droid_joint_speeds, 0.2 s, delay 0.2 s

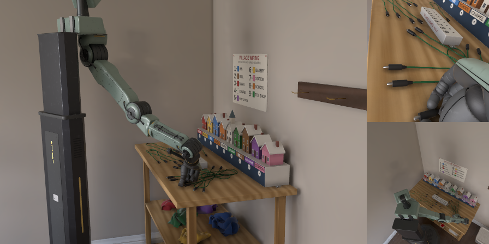R joints 85 44 31 30 -102 -103, 214 -492 -3, -12 28 -95, 91 40 0, 9, tips 23 36 128, 24 75 130, 8 52 89, -13 48 80. Torso joints 691. Base. Camera -1096 -1793 613, 70 69 -17, 70 -71 -2

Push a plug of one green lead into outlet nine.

[0.00, -0.01, 0.03, 0.00, -0.02, 0.00, 1.00, 0.009, 0.060, -0.025, 0.015, -0.069, -0.032, 0.000, 0.000, -0.021, 0.000, 0.000, -0.018, 0.000, 0.000, 0.000, 0.00]
